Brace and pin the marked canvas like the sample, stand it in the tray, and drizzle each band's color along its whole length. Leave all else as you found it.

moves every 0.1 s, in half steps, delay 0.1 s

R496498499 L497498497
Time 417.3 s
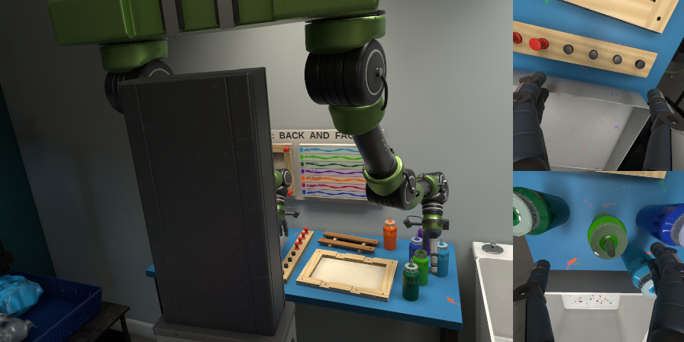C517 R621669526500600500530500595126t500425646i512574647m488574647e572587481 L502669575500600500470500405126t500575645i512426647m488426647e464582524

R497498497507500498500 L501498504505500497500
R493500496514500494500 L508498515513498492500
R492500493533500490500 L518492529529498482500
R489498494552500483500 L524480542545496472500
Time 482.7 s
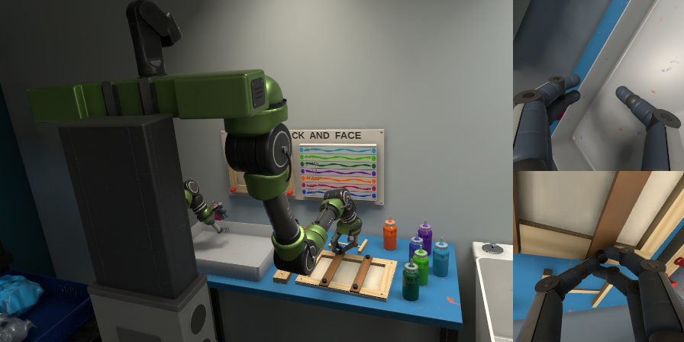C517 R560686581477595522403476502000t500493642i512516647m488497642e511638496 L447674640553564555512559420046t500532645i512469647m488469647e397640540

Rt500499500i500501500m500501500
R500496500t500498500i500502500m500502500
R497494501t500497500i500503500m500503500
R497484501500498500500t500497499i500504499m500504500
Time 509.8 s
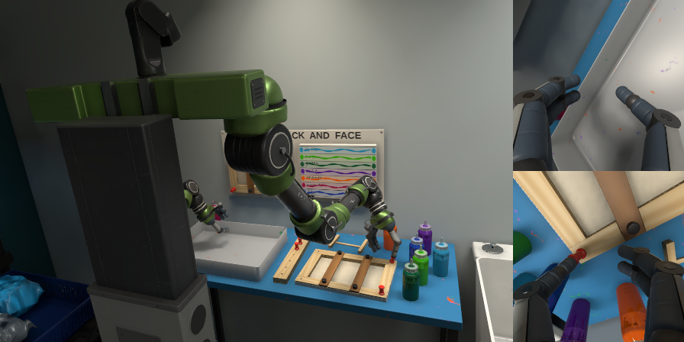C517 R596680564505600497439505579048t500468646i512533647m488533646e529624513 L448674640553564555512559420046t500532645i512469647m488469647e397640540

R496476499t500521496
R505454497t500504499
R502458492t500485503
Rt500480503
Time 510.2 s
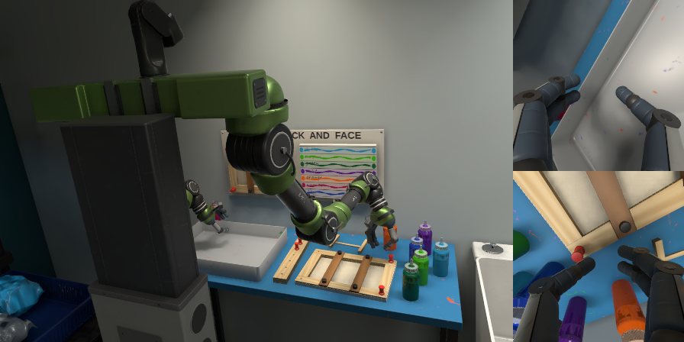C517 R595675565501600500439501579032t500484643i512533647m488533646e529625512 L448674640553564555512558420046t500532645i512469647m488469647e397640540

Rt500482503
hold
hold
R497500501t500501500i500499500m500499500
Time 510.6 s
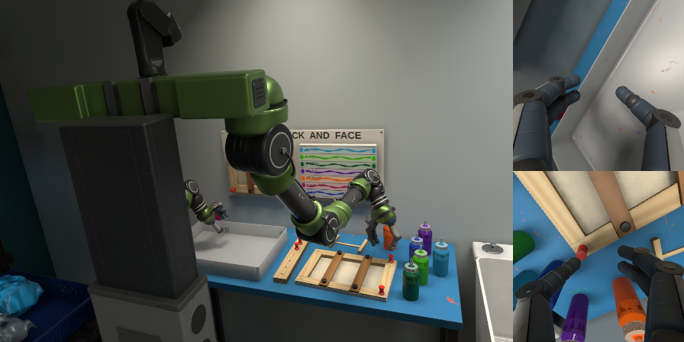C517 R595675564500600500439500579049t500467646i512533647m488533646e529625511 L448674640553564555512558420046t500532645i512469647m488469647e397640540

R485498508500496500500t500510500i500490500m500491500
R467496519502490501500t500512500i500488500m500488500
R435494538506480502500t500502500i500498500m500498500
R406494556508472501500t500510497i500492498m500492498
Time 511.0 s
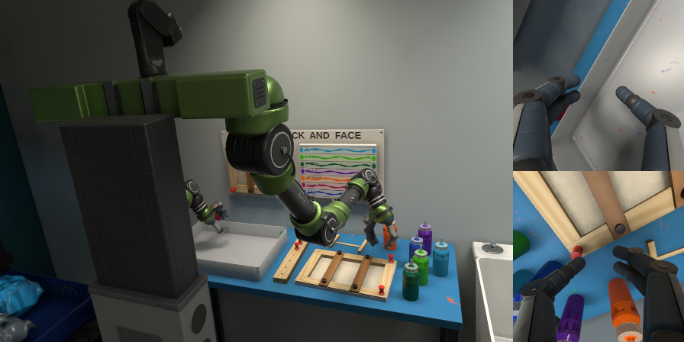C517 R591674567500600501435499576031t500476646i512524647m488524647e527626512 L448674640553564555512559420046t500532645i512469647m488469647e397640540

R381494569510464501500t500501500i500498500m500499500
R370494576512462502500t500511497i500490498m500492498
R366492577513460504500t500499501i500498500m500499501
R367492579513460504500t500504499i500496499m500497500
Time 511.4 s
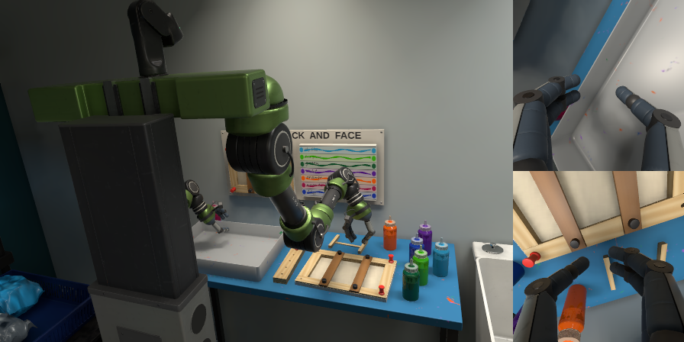C517 R570673580498600507421494561020t500482644i512519646m488520645e516630511 L448674640553564555512558420046t500532645i512469647m488469647e397640540

R367494579512458502500t500496502i500502501m500500501
R367492579512458502500
R367492579512458502500t500497501
R368492577513460504500
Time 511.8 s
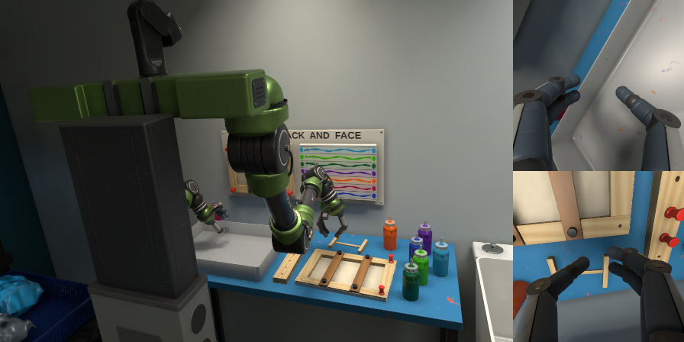C517 R548672593495599513409490539024t500479646i512520647m488520646e508631512 L448674640553564555512558420046t500532645i512469647m488469647e397640540

R372494576513460504500
R380496571511464504500
R409506553510472503500
R443516532506482502500
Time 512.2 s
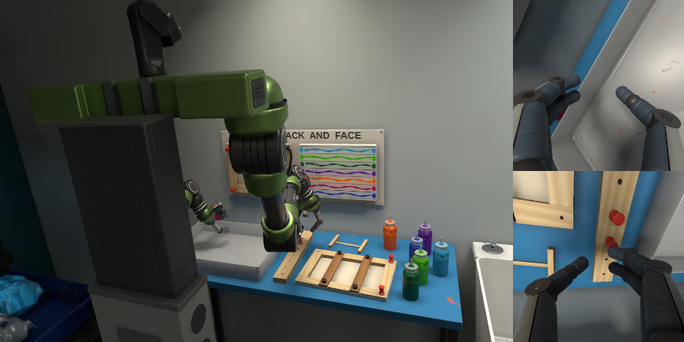C517 R528672606490598517403487518025t500478645i512520647m488520646e501630515 L447674640553564555512558420046t500532645i512469647m488469647e397640540

R475518513
hold
hold
hold
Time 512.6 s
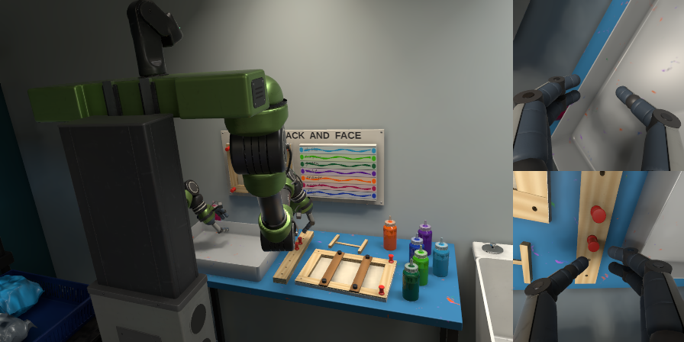C517 R524674608488598518402486514025t500478645i512520647m488520646e500630516 L448674640553564555512558420046t500532645i512469647m488469647e397640540

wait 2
R501510496
R501522496
R503534497
R503540497
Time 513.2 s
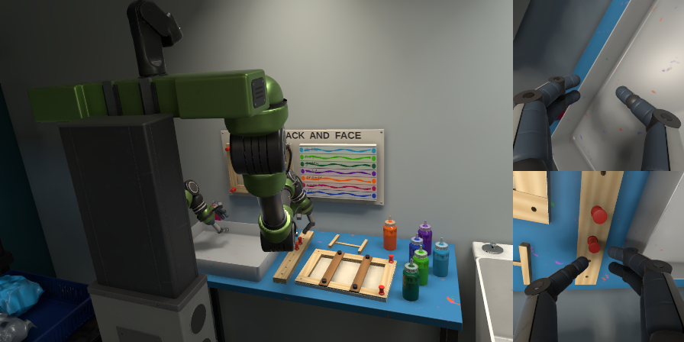C517 R525676608488598518402486514025t500478645i512520647m488520646e500631515 L447674640553564555512558420046t500532645i512469647m488469647e397640540

R503540497
R501536496t500504500i500496500m500496500
R501524498t500505500i500495500
Ri500495500m500496500
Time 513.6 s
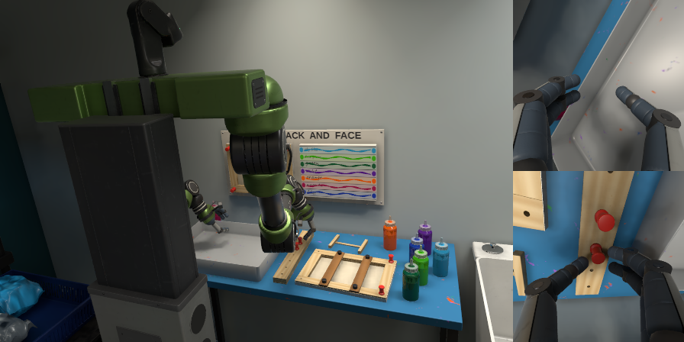C517 R525683608488598518402486514022t500480645i512519647m488519646e500631515 L448674640553564555512558420046t500532645i512469647m488469647e397640540

Rt500505500i500495500m500496500
Rt500505500i500495500m500496500
Rt500505500i500495500m500496500
Rt500505500i500495500m500496500
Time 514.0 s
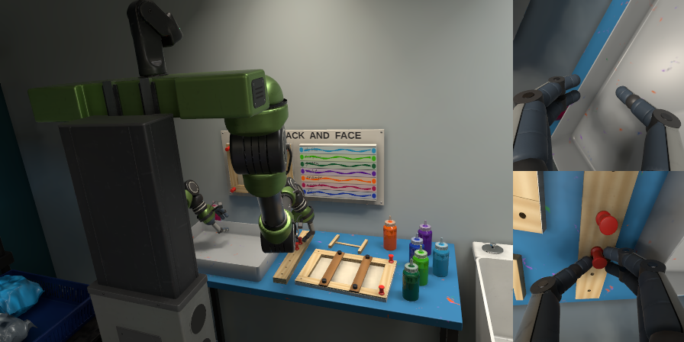C517 R525684608488598518402486514011t500486645i512513647m488514646e500631515 L448674640553564555512558420046t500532645i512469647m488469647e397640540

Rt500502500i500497500m500496500
Rt500499500i500499499m500496500
Rm500495500
Rm500495500
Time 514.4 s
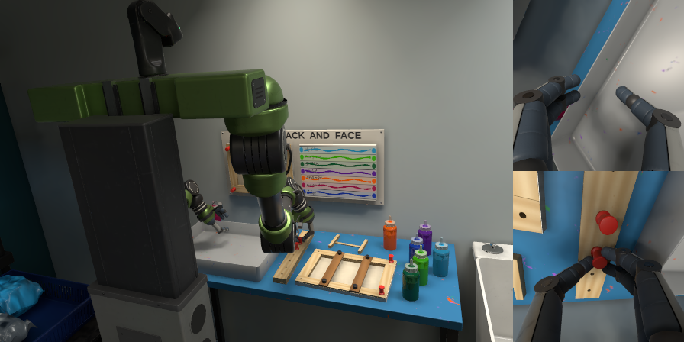C517 R525684608488598518402486514007t500487646i512512647m488510646e500631515 L448674640553564555512558420046t500532645i512469647m488469647e397640540

Rm500495500
Rt500503499i500498500m500500499
Rt500505498i500497499m500500499
hold
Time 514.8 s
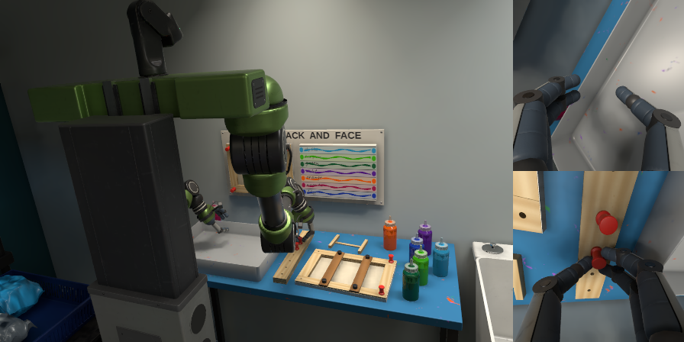C517 R525684608488598518402486514005t500487646i512512647m488506646e500631515 L448674640553564555512558420046t500532645i512469647m488469647e397640540

Rt500503499i500496499
R499496497
R499486497
R499472497
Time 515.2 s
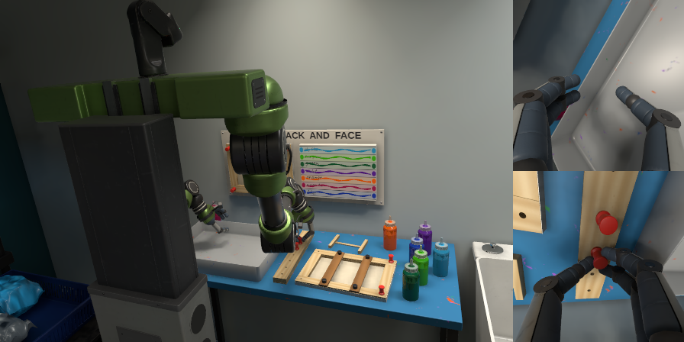C517 R525684608488598518402486514004t500488645i512512647m488506646e500631515 L448674640553564555512558420046t500532645i512469647m488469647e397640540

R500448494
R499432483
R494442439
R488468389499500502500
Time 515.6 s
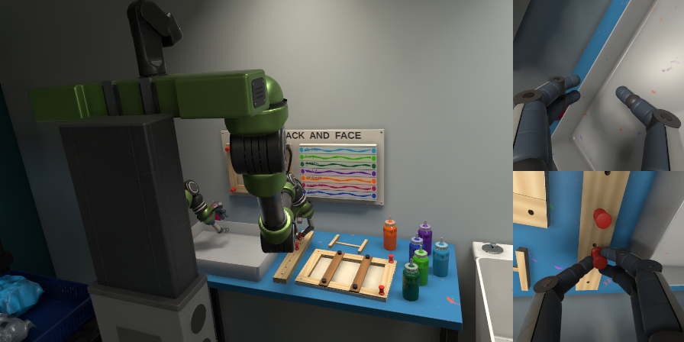C517 R525676606489598518402486514004t500488645i512512647m488506646e500632513 L448674640553564555512558420046t500532645i512469647m488469647e397640540

R481490349
R481500332499498504500
R480502328499498504500i500495498m500499500
R480504328498498506500t500503499
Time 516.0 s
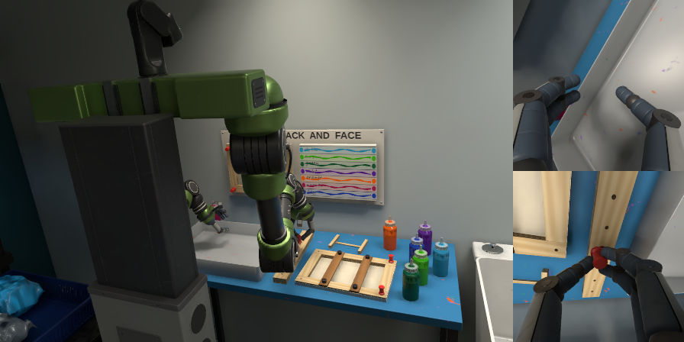C517 R522673583487597518402485514004t500488645i512512647m488506646e496641490 L447674640553564555512558420046t500532645i512469647m488469647e397640540

R481504332
R481506343
R485514377
R488522419499500502500
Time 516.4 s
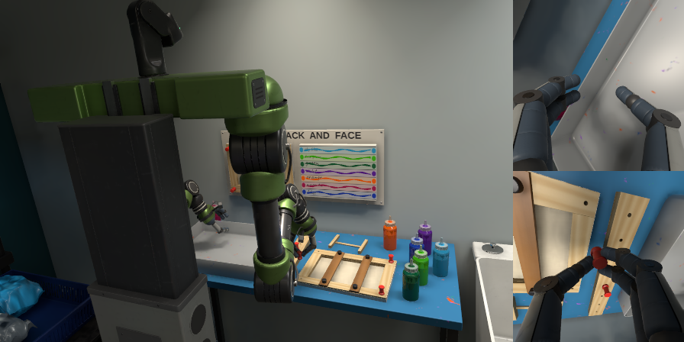C517 R519674556485597518402483514004t500488645i512512647m488505646e492644465 L448674640553564555512558420046t500532645i512469647m488469647e397640540

R494520460
R499512485
hold
hold
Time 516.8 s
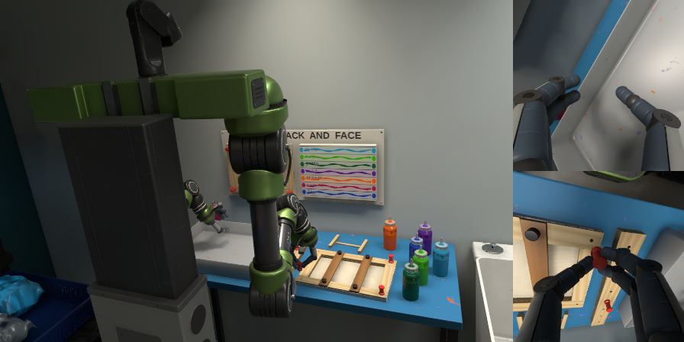C517 R518677548485597518403482514004t500488645i512512647m488505646e490644460 L448674640553564555512558420046t500532645i512469647m488469647e397640540

R499500497
hold
hold
R501512496
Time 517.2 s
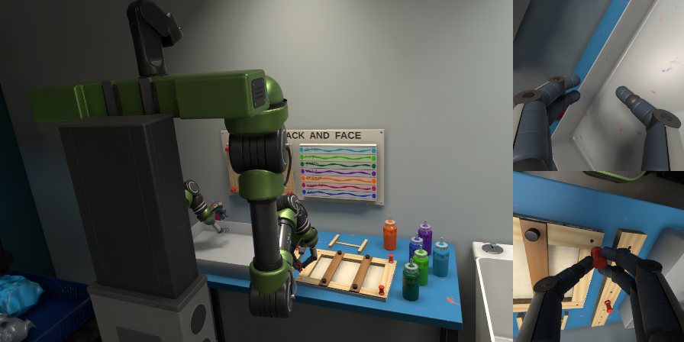C517 R518677548485597518403482514004t500488645i512512647m488505646e490644460 L448674640553564555512558420046t500532645i512469647m488469647e397640540

R501522496
R502530494
R501528496
R501524496
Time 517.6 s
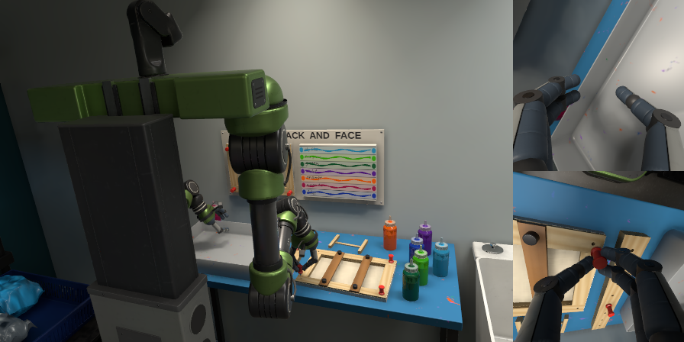C517 R518681548485597518403482514004t500488645i512512647m488505646e490644458 L448674640553564555512558420046t500532645i512469647m488469647e397640540

R501518498
R501510498
hold
hold
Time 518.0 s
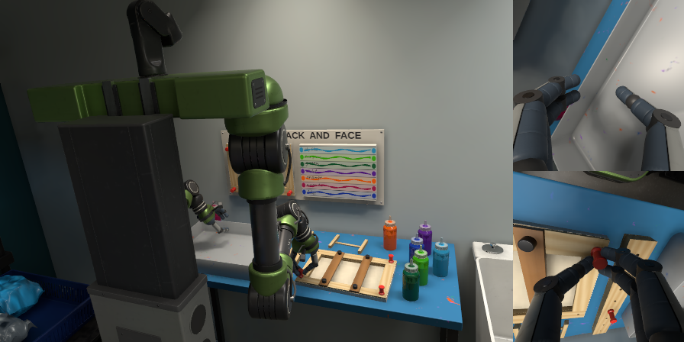C517 R518683548485597518403482514003t500488645i512511647m488505646e490644458 L448674640553564555512558420046t500532645i512469647m488469647e397640540

hold
R501506498501500503500t500507497i500490496m500496498
R501508496502500507500t500515493i500485493m500490495
R502516494504500508500t500520490i500480490m500486493
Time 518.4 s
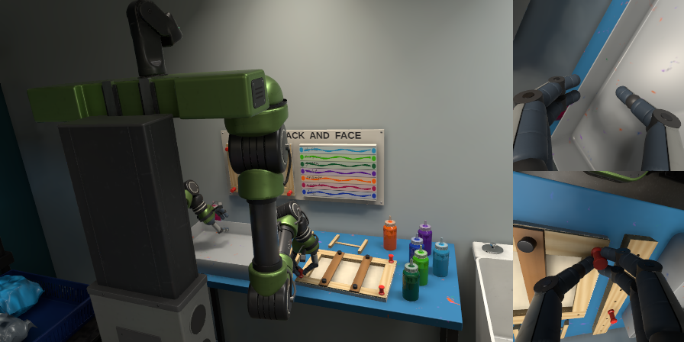C517 R518684548483597518403481513000t500490644i512511646m488502644e490644458 L448674640553564555512558420046t500532645i512469647m488469647e397640540

R504524495504500508500
R501528496504500508500t500516492i500479489
R501528496504500506500t500515493i500478489m500493496
R501524496
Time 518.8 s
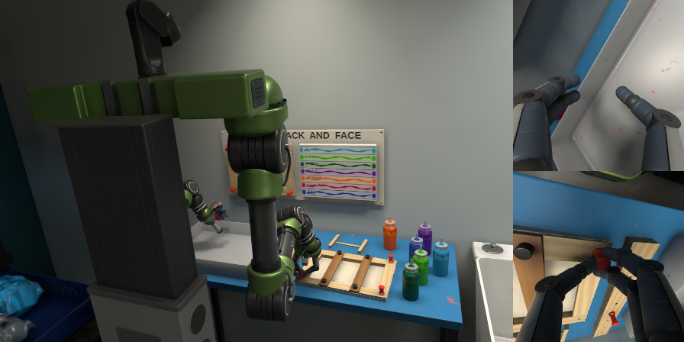C517 R519686547479596521404476513000t500492643i512513646m488499642e489644457 L447674640553564555512559420046t500532645i512469647m488469647e397640540

R499518496501500503500
Rt500517491i500480492
hold
hold
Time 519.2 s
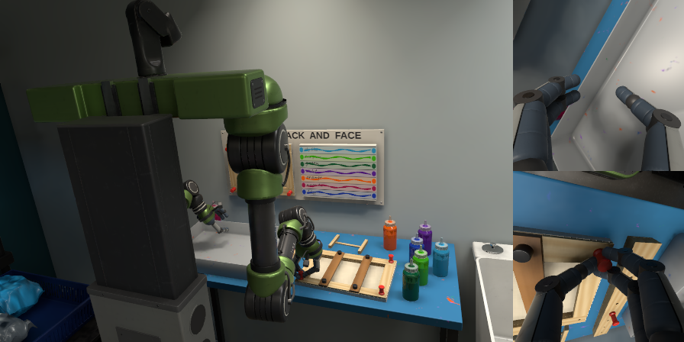C517 R519687548478595522404475513000t500493642i512514646m488499642e489644456 L447674640553564555512558420046t500532645i512469647m488469647e397640540

R497510495
R497504497
R499500497
R499496497t500512494i500484494m500494497
R498496499t500504498i500494498m500498499
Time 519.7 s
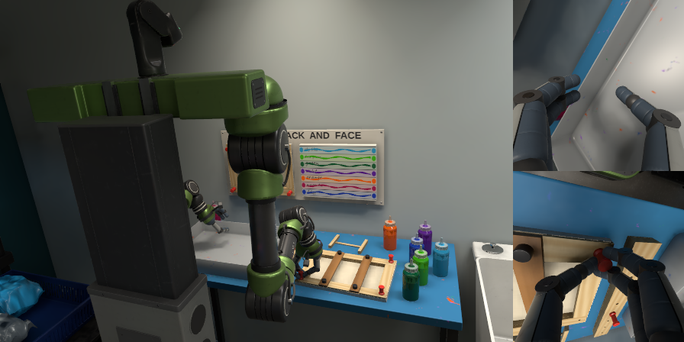C517 R519687548478595521404475513000t500493642i512514646m488499642e489644457 L448674640553564555512558420046t500532645i512469647m488469647e397640540

R498496499t500499500i500501500m500501500
R500496500t500498500i500502500m500502500
R500494500t500497500i500503500m500504500
R500482500t500496499i500504499m500505500
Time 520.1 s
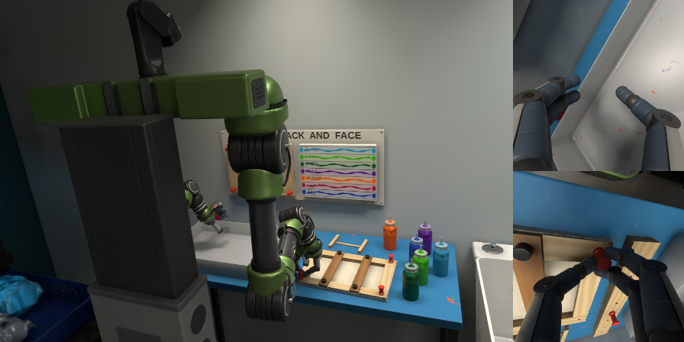C517 R519686548478595521404475513001t500491642i512517647m488501642e489644457 L448674640553564555512558420046t500532645i512469647m488469647e397640540

R498468499499498497500t500486502i500512500m500520503
R488458498494490492500t500478503i500519500m500529504
R474458496488482484500i500518500m500526503
R460470493481472475500t500487502i500508500
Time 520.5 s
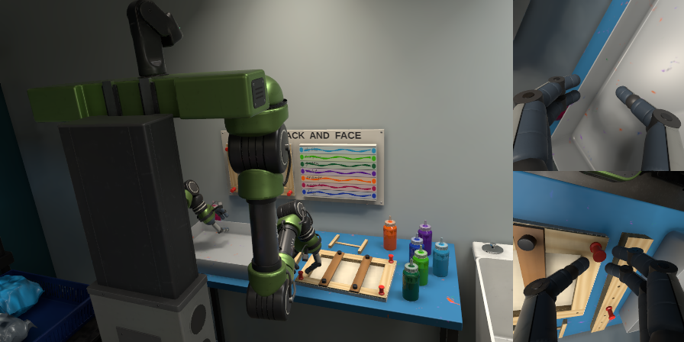C517 R518680548481597518403479509039t500472645i512532647m488525646e490644458 L448674640553564555512558420046t500532645i512469647m488469647e397640540

R452484491476466469500i500501500m500508501
R452494491476464469500t500497500m500504500
R459502491481470475500
R473514491488480484500m500501500
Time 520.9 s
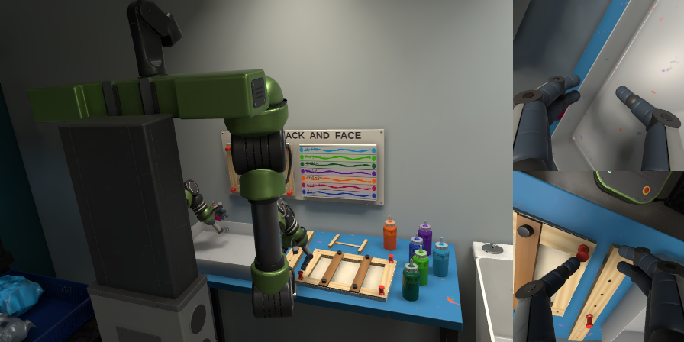C517 R510679546496600503400497492050t500466645i512533647m488532646e492644459 L448674640553564555512558420046t500532645i512469647m488469647e397640540

R485526493494490492500
R493532496
R496532494
R496532494
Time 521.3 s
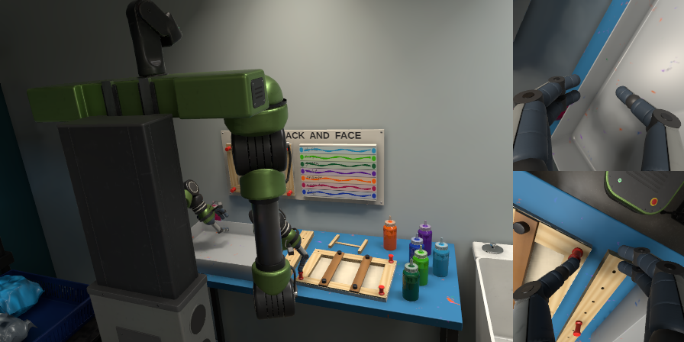C517 R509681546502600501401502487050t500466644i512533647m488533647e492644459 L447674640553564555512559420046t500532645i512469647m488469647e397640540

Rt500500502
R499530496
hold
Rt500501503
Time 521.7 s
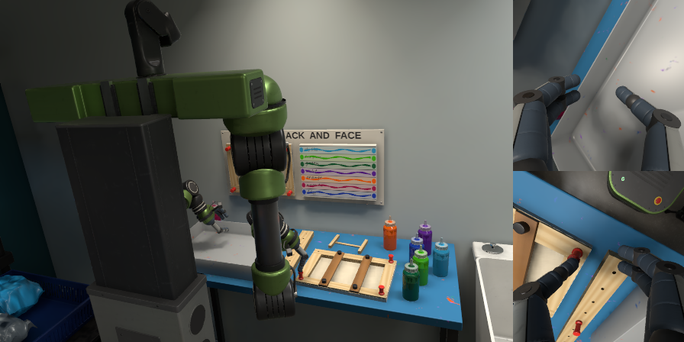C517 R509681546505600501401505488051t500466644i512533647m488533647e492644459 L447674640553564555512559420046t500532645i512469647m488469647e397640540

hold
R499518496
R499500496t500501503
R505484516498500512500t500508501i500491500m500492500
R514470549501500515500t500512500i500488500m500488500
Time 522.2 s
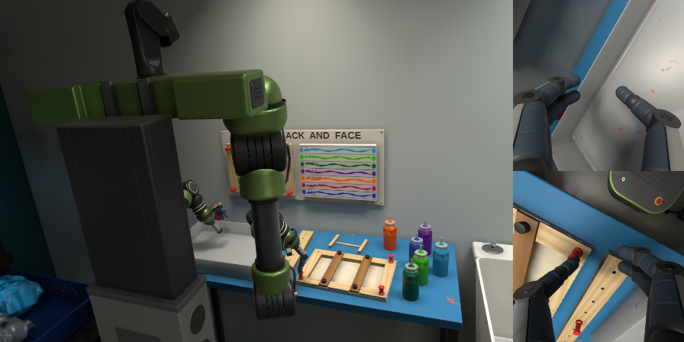C517 R508680546504600501401504487051t500465646i512533647m488533647e492644459 L447674640553564555512558420046t500532645i512469647m488469647e397640540

R521462591508500515500t500509499i500492500m500492500
R526464626512502516500t500508498i500495499m500495499
R532472647512502514500t500504500i500497500m500497500
R537478659514502515500t500507498i500494499m500495499
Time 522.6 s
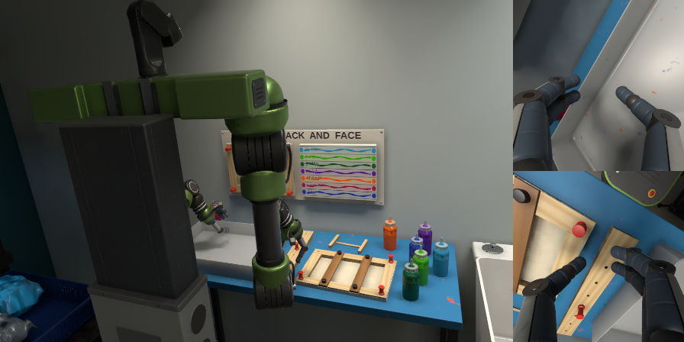C517 R512675561495600504401496488030t500477645i512523646m488523646e493644477 L448674640553564555512559420046t500532645i512469647m488469647e397640540

R537480659514502515500t500514495i500488497m500489497
R536482655515502513500t500503500i500498500m500498500
R530490629513502511500t500496502i500502501m500501501
R521506591510502507500t500492503
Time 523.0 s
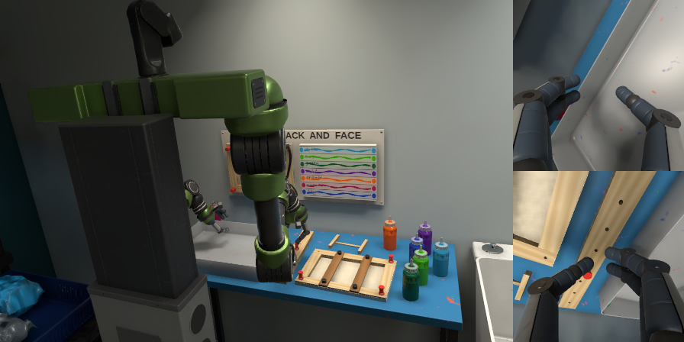C517 R518672588487599511401488488014t500485643i512516645m488517645e497638500 L448674640553564555512558420046t500532645i512469647m488469647e397640540

R509514549
R504512520
hold
R500502500502500501500
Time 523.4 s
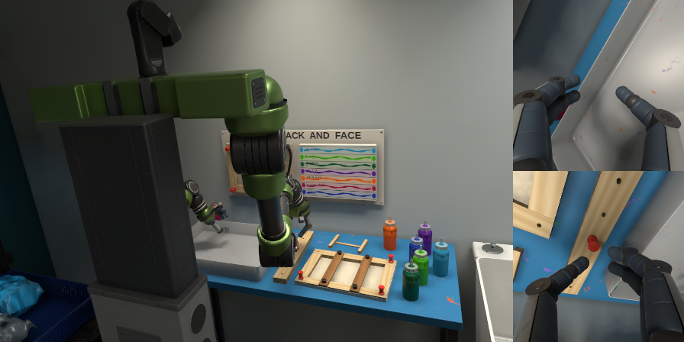C517 R520674598484598514402486489024t500479645i512520647m488520646e498636504 L448674640553564555512558420046t500532645i512469647m488469647e397640540

hold
hold
R501510496
R501522496
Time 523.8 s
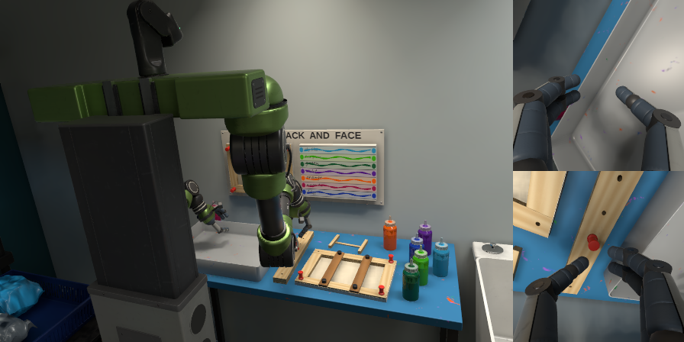C517 R520674598484598515402486488024t500479645i512520647m488520646e498637504 L448674640553564555512558420046t500532645i512469647m488469647e397640540

R502536494
R501542496
R501542496
R501536496
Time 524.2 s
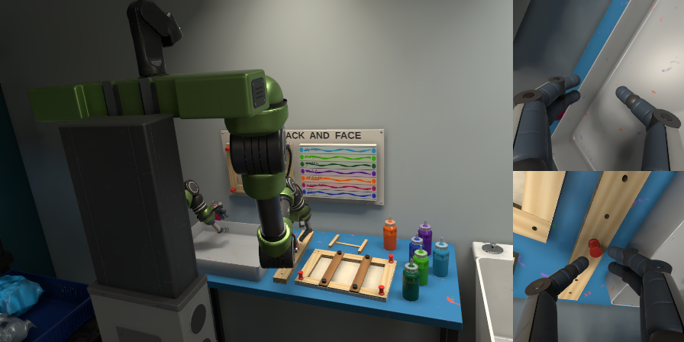C517 R520680598484598515402486488024t500479645i512520647m488520646e498637503 L448674640553564555512558420046t500532645i512469647m488469647e397640540

R501524496
hold
hold
Rt500504500i500496500m500496500
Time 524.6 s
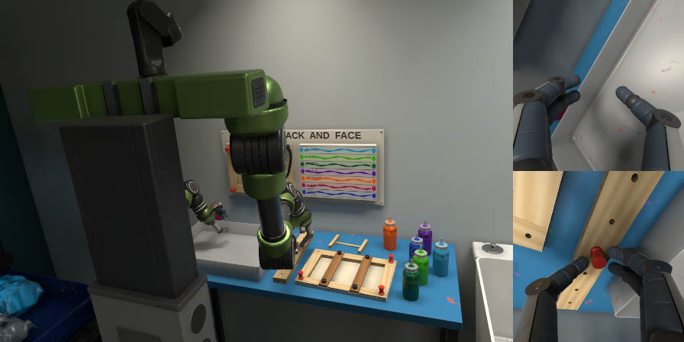C517 R520684597484598515402486488024t500479645i512520647m488520646e498637502 L448674640553564555512558420046t500532645i512469647m488469647e397640540

Rt500505500i500495500m500495500
Rt500505500i500495500
Rt500505500i500495500m500495500
Rt500505500i500495500m500495500
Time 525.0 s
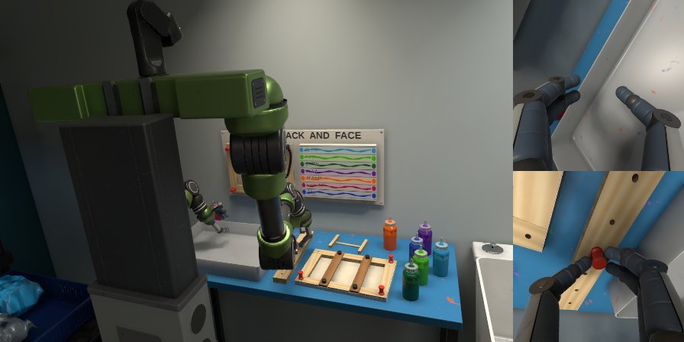C517 R520684597484598515402486488014t500484645i512515647m488515646e498637502 L448674640553564555512558420046t500532645i512469647m488469647e397640540

Rt500505500i500495500m500495500
Rt500505500i500495500m500495500
Rt500501500i500499500m500495500
Rm500495500
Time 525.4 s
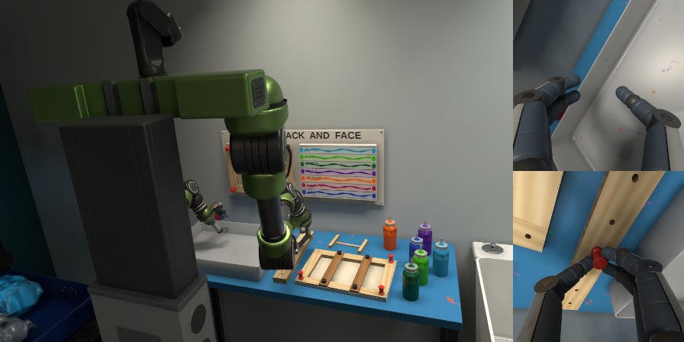C517 R520684597484598515402486488006t500488646i512512647m488509647e498637502 L448674640553564555512558420046t500532645i512469647m488469647e397640540

Rt500499500m500495500
Rt500504499i500496499m500499500
Rt500506498i500495498m500499499
Rt500505498
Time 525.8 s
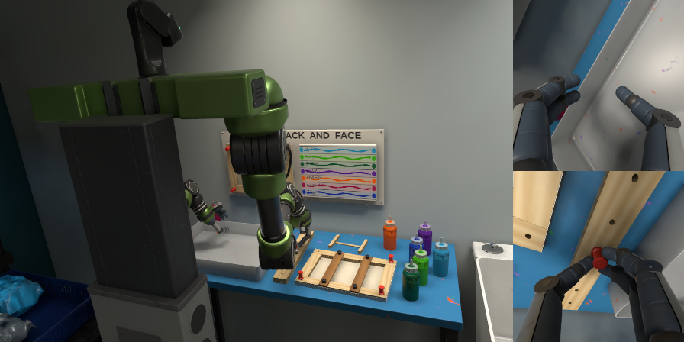C517 R520684597484598515402486488004t500488646i512512647m488506646e498637502 L448674640553564555512558420046t500532645i512469647m488469647e397640540

Ri500495498
R499498497
R499490497t500503499
R499478497
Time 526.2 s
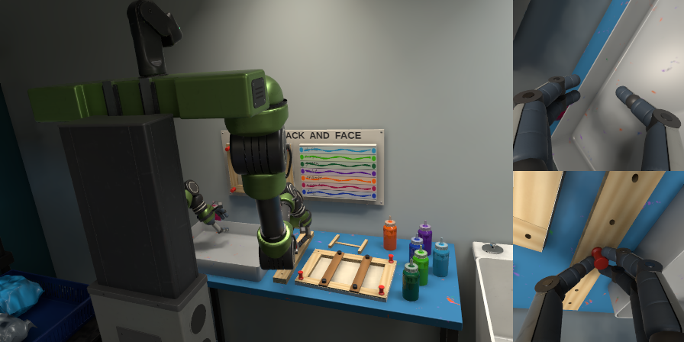C517 R520684597484598515402486488003t500489645i512512647m488506646e498637502 L448674640553564555512558420046t500532645i512469647m488469647e397640540

R501458498
R505444497500502500500
R533446488499512502500
R566458477499524504500
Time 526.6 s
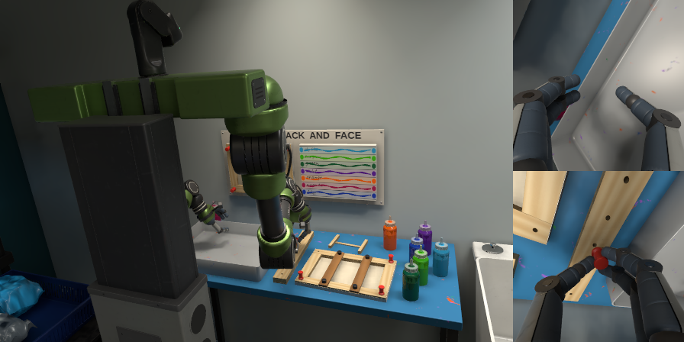C517 R521676597484598515402486490003t500489645i512512647m488506646e498637503 L447674640553564555512558420046t500532645i512469647m488469647e397640540

R596478468498534506500
R608494465498538506500
R588512469499530504500
R555522480499520502500
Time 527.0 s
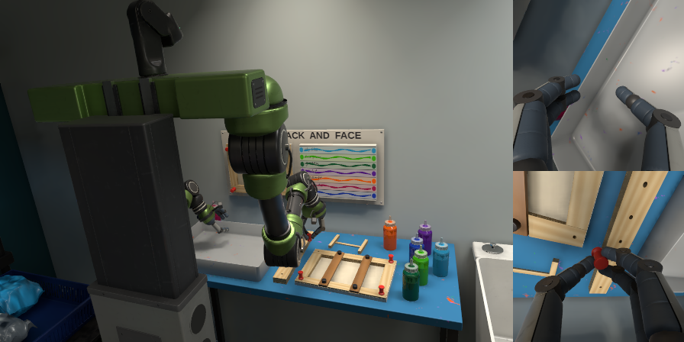C517 R537674592484597517402482510003t500489645i512512647m488506646e504636503 L448674640553564555512558420046t500532645i512469647m488469647e397640540

R523520488
hold
R501502498i500494498
Rt500504499
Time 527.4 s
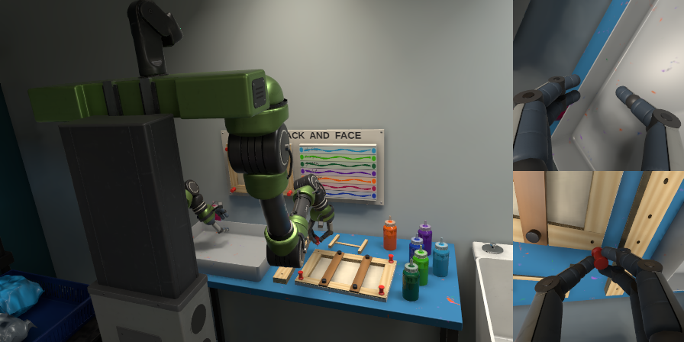C517 R540677591485597518403482513003t500489645i512512647m488506646e504636503 L448674640553564555512558420046t500532645i512469647m488469647e397640540

hold
hold
R501512496
R503522497
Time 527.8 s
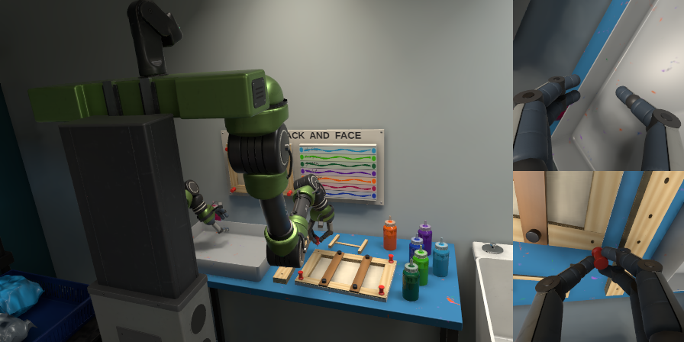C517 R541677591485597518403482513003t500489646i512512647m488506646e504636503 L448674640553564555512558420046t500532645i512469647m488469647e397640540

R504530495m500499500
R503528497i500493498
R501524498
R501518498
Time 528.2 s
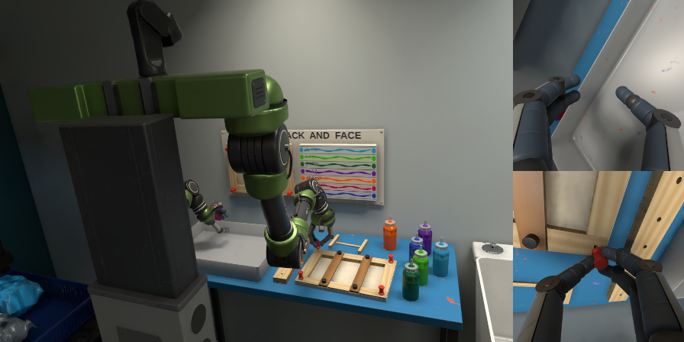C517 R541682591485597518403482513003t500489646i512512647m488505646e504637502 L448674640553564555512558420046t500532645i512469647m488469647e397640540

R499510497500500500500
R499504497
hold
hold
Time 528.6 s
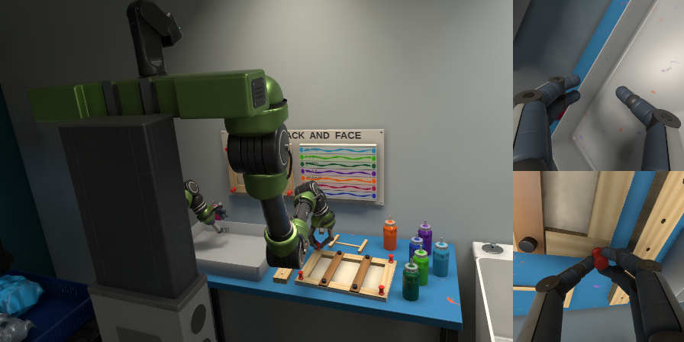C517 R541683591485597518403482513002t500489645i512512647m488505646e504637502 L447674640553564555512558420046t500532645i512469647m488469647e397640540

R501504496501500503500t500506498i500492497m500498499
R502508494503500505500t500513494i500486494m500493496
R502516492504500508500t500520489i500480491m500487493
R502524492506500508500t500521488i500478489m500487493
